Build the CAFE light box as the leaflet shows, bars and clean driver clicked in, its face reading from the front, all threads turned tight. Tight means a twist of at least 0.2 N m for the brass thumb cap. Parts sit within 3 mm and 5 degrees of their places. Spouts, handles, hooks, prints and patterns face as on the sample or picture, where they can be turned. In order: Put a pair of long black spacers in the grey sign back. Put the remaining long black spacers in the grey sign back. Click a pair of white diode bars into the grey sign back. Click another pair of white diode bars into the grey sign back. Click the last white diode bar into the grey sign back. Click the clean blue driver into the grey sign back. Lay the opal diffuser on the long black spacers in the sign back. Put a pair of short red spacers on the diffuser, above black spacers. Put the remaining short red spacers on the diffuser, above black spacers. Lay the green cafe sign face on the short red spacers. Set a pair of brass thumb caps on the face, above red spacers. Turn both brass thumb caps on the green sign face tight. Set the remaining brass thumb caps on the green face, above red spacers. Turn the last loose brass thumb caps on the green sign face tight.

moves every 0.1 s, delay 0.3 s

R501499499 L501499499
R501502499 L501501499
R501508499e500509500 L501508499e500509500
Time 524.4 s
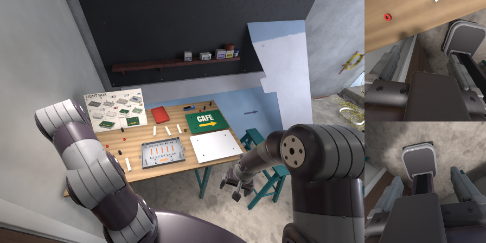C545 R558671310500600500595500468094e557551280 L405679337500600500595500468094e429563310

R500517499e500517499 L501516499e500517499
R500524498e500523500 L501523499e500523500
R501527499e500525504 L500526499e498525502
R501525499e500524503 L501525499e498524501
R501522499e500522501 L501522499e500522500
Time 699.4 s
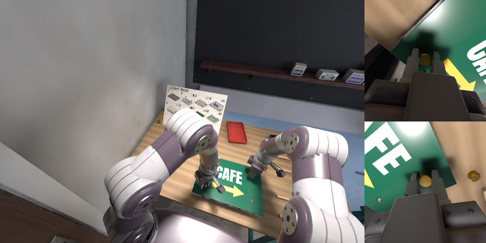C545 R591683335500600501575500566026e576570295 L528683322501600500599499515026e504563302

R499499499500550500500 L499499500501553500500
R499499499500550500500 L499499500500554500500
R499499499500551500500 L499499500500554500500
R499499499500551500500 L499499500501554500500
R499499499500550500500 L499499500501554500500
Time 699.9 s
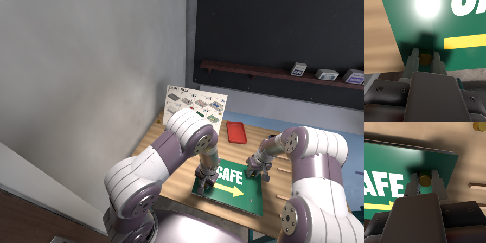C545 R591683335500600500598500482026e576571295 L528683322501600500568500427026e504563302

R499499499500549500500 L499499500501553500500
R499499499500546500500 L499499500501549500500
R499499499500540500500 L499499500501543500500e498502499
R499499499500533500500e501498503 L499499500501535500500e497501498
R499499499500525500500 L499499500501526500500
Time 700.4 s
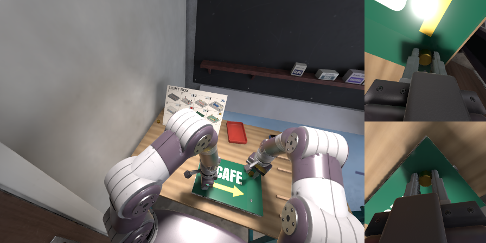C545 R591684335500600500547500412026e576571295 L528683321501600500479500402026e504563302

R499499499500515499500 L499499500501515500500
hold
hold
hold
L499499500500510499500
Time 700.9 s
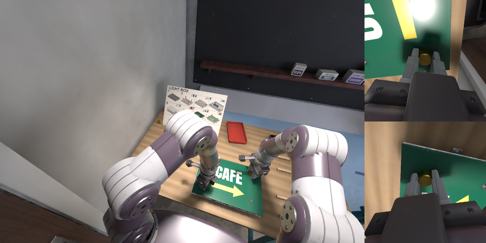C545 R591684334500600500505500400026e576570296 L528684321500600500437501423026e503564301

L499499500500517499500
L499499500501514500500
hold
hold
L499499500500510500500
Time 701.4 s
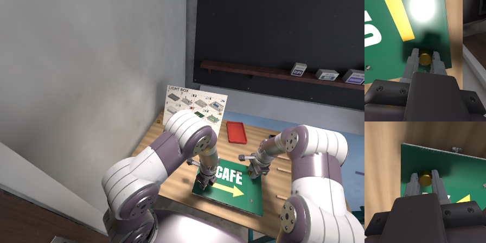C545 R591684334501600500504500400026e576570296 L528684321501600500426501433026e503564301

L499499500500518500500
L499499500500515500500
hold
hold
hold
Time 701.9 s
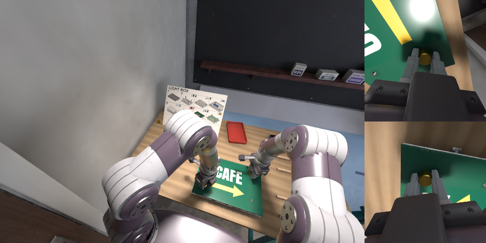C545 R591684334501600500504500400026e576570296 L528684322501600500416501446026e503564301

R499499499500501500510 L500499499500501499510
R499499499500501500509 L500499499500501499509
hold
L500499499501501500500
hold
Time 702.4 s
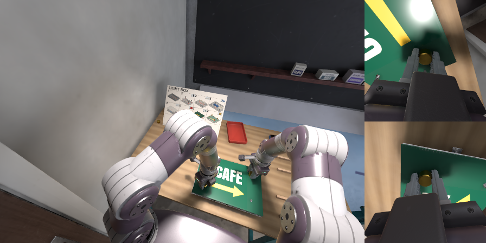C545 R591684334501600500504500400035e576570296 L528684321501600500415501448026e503564301

L499499499
R499491500 L497494500
R499478500 L494484502
R497473506500492500500 L483480506500495500500
R492480516500479500500 L467483512500488500500
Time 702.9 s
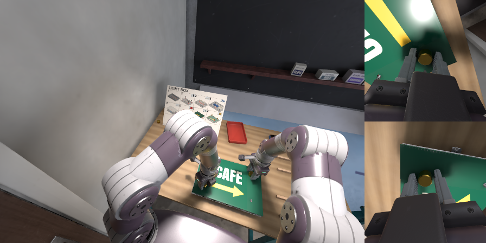C545 R591683334500600500503500400035e575569295 L528683322501600501414501448035e503563301

R489490523500468500500 L456489518500478500500
R490498522499462500500 L454494520500469500500
R492502518499459500500 L457498518500464500500
R494503516500459501500 L461499514500462501500
R494504515501459501500 L464499512499461501500
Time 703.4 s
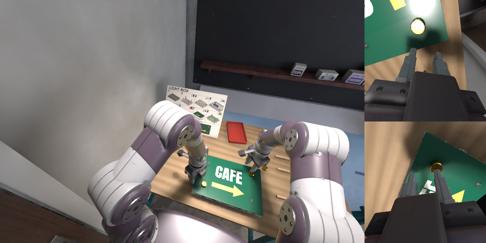C545 R588675342501600500543500410035e573568296 L512675329502600501433502426035e491557302

R493504515501459500500 L466499513500461501500
R493504515501459500500 L466499514500461501500
R493504516500459500500 L466499514500461501500
R493505515500459500500 L466499513500461500500
R494505515500459500500 L466499513500461500500
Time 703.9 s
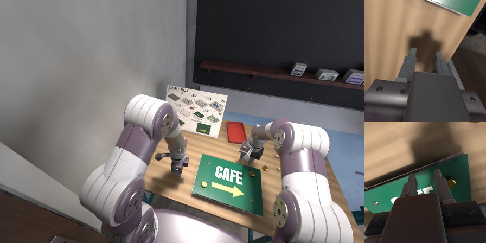C545 R585677351500600500593500463035e571573301 L493675336501600501495501400035e480556306

R494506516501459500500 L466498513500461501500
R493508517501459500500 L466498513500461501500
R493512517500465500500 L467499513500461501500
R494516514500477500500 L467499514500461501500
R496515509501488500500 L466499514500462501500
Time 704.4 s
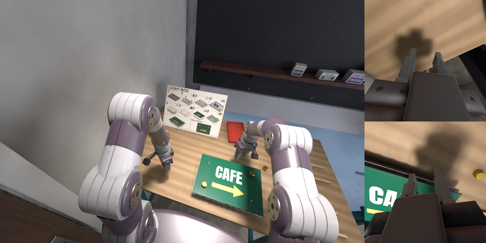C545 R582681360500600500593500536035e569580307 L475675344501600501561500420035e470556310

R498508504 L466499513500461500500
L465499513500461500500
L462498515500461501500
R500498499500500500500 L458498517500464501500
L454499519500470501500
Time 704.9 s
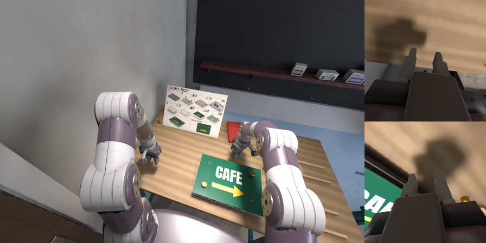C545 R580687364500600500582500557035e568587310 L460674350501600501596499471035e463557313

R500499499 L457499518500479501500
L466499514500488501500
L479499508
L491499502
hold
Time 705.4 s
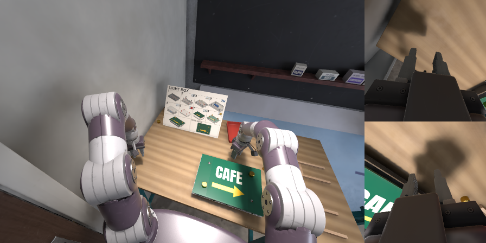C545 R580686364500600500582500557035e569587310 L437674360501600501597499523035e450562318

hold
hold
hold
hold
R502499499 L501499499
L502498499
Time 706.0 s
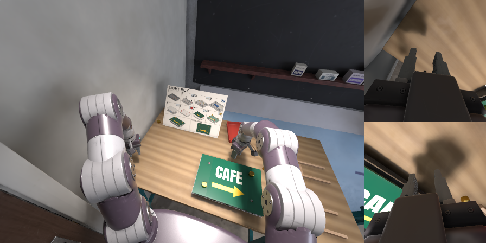C545 R580686364500600500582500557035e569587310 L434674361500600501597500524035e449562318

hold
L501499499
hold
B500500499
B503502491
B509505477
B515508460
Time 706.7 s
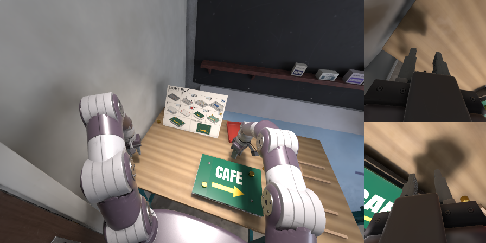C545 R580686364500600500582500557035e569587310 L435674361500600501597500524035e449562318

B521510446
B525512436
L501499500500499500500 B527513430
B527513429
B525513433
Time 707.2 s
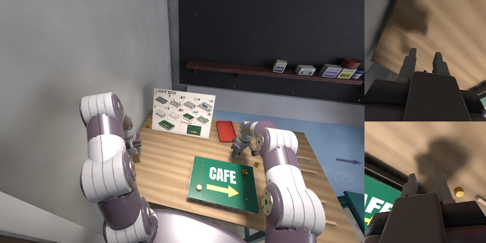C545 R581686365500600500582500557035e569587311 L435674361500600501597500524035e449563319

B522511443
B517509455
B511506470
B505502487
R500498497
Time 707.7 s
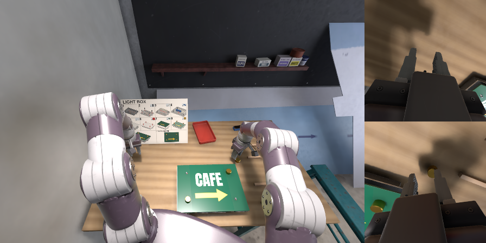C545 R580686364500600500582500557035e569587309 L435674360500600501597500525035e449562318

hold
hold
hold
hold
L500499499
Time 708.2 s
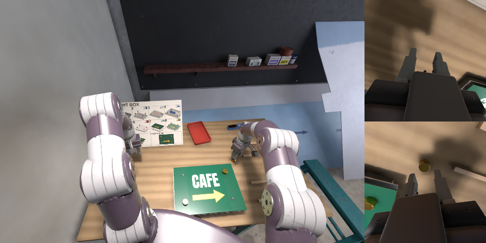C545 R580686364500600500582500557035e569587310 L435674361500600501597500525035e449562319

hold
hold
hold
hold
L490502505
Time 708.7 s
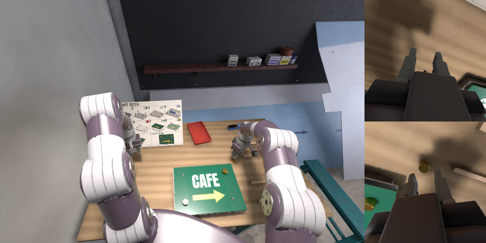C545 R580686364500600500582500557035e569587310 L435674361500600501597500525035e449562318

L478504511502500501500
L467507518504500502500
L460509522506500503500
L457510525508500504500
L456510526510500505500
L455509525510500506500
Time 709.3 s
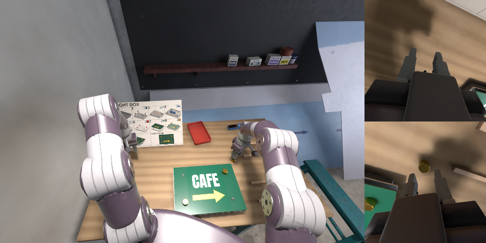C545 R580686364500600500582500557035e569587310 L424676367499600504597500525035e442568322

L455509525510499506500
L456509525509499505500
L459508523507500504500
L467506518505500503500
L477504512
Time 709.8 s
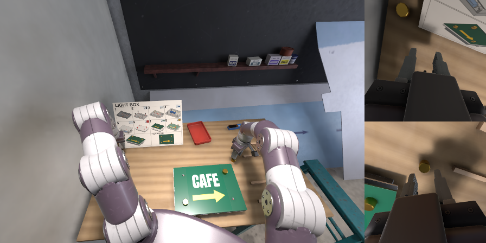C545 R580686364500600500582500557035e569587310 L401682380491598520597504526035e431579326

L488501506
L497500501501500501500
hold
L501498499
R500501499500500500506 L500500500
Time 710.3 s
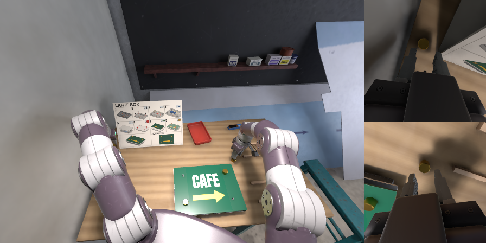C545 R581686364500600500582500557035e569587310 L388685387488596525596505526035e426586327

R499509499 L498507502
R499517500 L496515503
R500519500 L496519504
R500516499 L497519504
R500515498 L498516503
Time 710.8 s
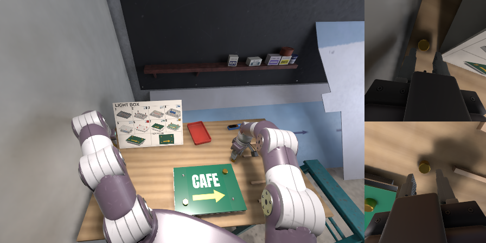C545 R580689364500600500582500557041e569590311 L388687388488596525596506526035e425590329

R501514498 L499513502
R501511499 L500509502
R501507499 L500506501
L500502500
L500500499
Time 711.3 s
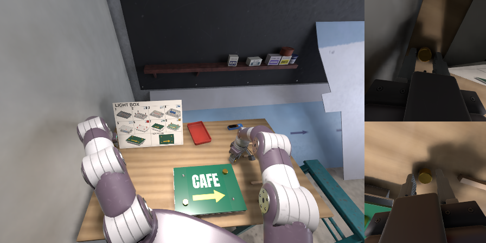C545 R580698364500600500582500557041e570596313 L386697390488596525596505526035e424598331

hold
hold
R500499499500500500478 L501499499500500500484
hold
hold
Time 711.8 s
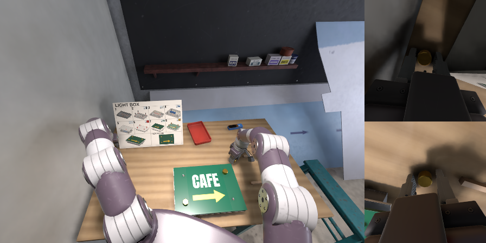C545 R580699364500600500582500557041e570596313 L386698391488596525596506526035e424599331

R501500499
R501497499 L500496499
R501487499 L500485499500500500490
R500475496500499500490 L501471498
R500469482500493500500 L504461497
R500470467500485501500 L509458494500499500500
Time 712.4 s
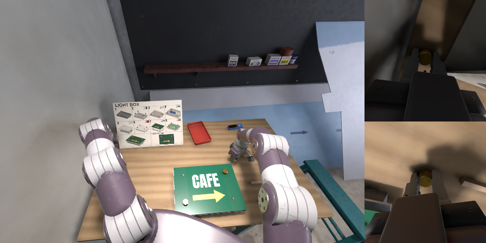C545 R580698364500600500582500557026e569595312 L386698391488596525596506526026e424597331

R500478460500474501500 L525467486500496499500
R500486459499466500500 L542480479499492498500
R500491462499462500500 L551490475498487498500
R498493465499461500500 L553494474498481497500
R495494466499461500500 L553497473498475495500
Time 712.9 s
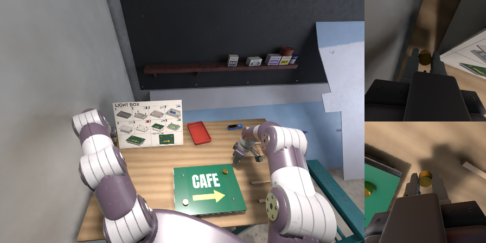C545 R580686352500600501564499577026e569577303 L393681387487596525595505530026e431580326

R492493466500461500500 L553498473498471495500
R490493467500461501500 L553498472498468496500
R489493468499461501500 L553497472498467496500
R488493469499461500500 L553497472498467497500
R487493469500462500500 L553497472498467498500
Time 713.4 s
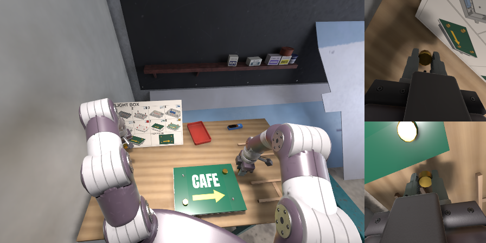C545 R577682334500600501499499600026e567567294 L420678374484597516576501566026e447569322

R486493470500462500500 L553498472498467499500
R484493469499462500500 L552497472498467499500
R480492465499463501500 L552497473499467500500
R477492462500467501500 L553497473499467501500
R480492467500478501500 L553497473500467502500
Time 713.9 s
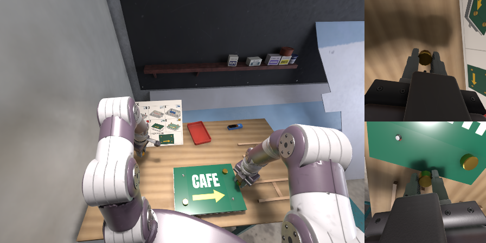C545 R570679319501600501434500576026e563559286 L447677361481598504526501597026e463564317

R485494475499490500500 L552497473500467503500
R492497487499497500500 L552497473499470503500
R497499496 L553498474499474503500
L553498474500480502500
L551498475500486502500
